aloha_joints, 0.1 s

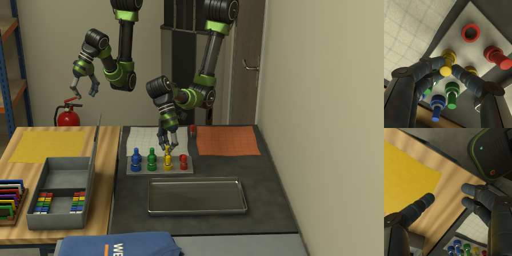R joints -3 6 140 -22 -109 -161, 440 -243 988, 0 0 -100, -86 51 0, 40, tips 0 -29 145, 12 28 146, -12 28 146. L joints -11 17 105 -35 -103 -126, 560 185 891, -3 -4 -100, 54 84 -5, 7, tips 0 12 144, 12 -12 146, -12 -11 147. Torso joints 577. Base. Camera 2124 862 1868, -83 -31 -46, -36 93 2
[-0.190, 0.290, 1.836, -0.615, -1.804, -2.192, 0.05, 0.000, 0.012, 0.144, 0.012, -0.012, 0.146, -0.012, -0.011, 0.147, -0.047, 0.098, 2.451, -0.380, -1.909, -2.811, 0.32, 0.000, -0.029, 0.145, 0.012, 0.028, 0.146, -0.012, 0.028, 0.146, 0.577, 0.000, 0.000, 0.000]

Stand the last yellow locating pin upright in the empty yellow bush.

[-0.189, 0.282, 1.827, -0.613, -1.789, -2.183, 0.00, 0.000, 0.000, 0.139, 0.012, -0.002, 0.142, -0.012, 0.000, 0.142, -0.047, 0.098, 2.451, -0.380, -1.909, -2.811, 0.31, 0.000, -0.029, 0.146, 0.012, 0.028, 0.146, -0.012, 0.028, 0.146, 0.577, 0.000, 0.000, 0.000]
